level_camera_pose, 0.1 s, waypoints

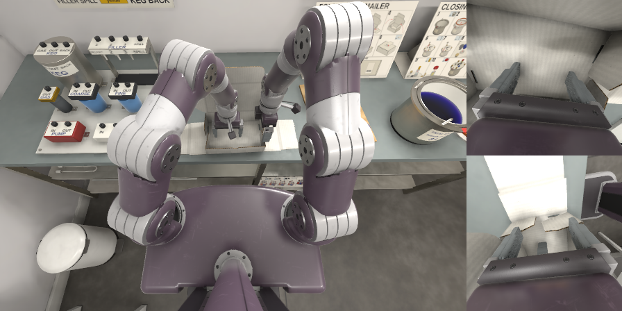R 122 659 412, 1 100 -3, 5 -3 -100, 94. L -22 727 428, 0 100 0, -100 0 -2, 92. Base. Head 0 66. Camera 741, 0 91 41, 100 0 0
R531665353501600497505497400094 L494682357500600500400500498092 B500500500 E500500

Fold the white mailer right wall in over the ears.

R531666354501600498505498400086 L494685356498600499400498499093 E499500
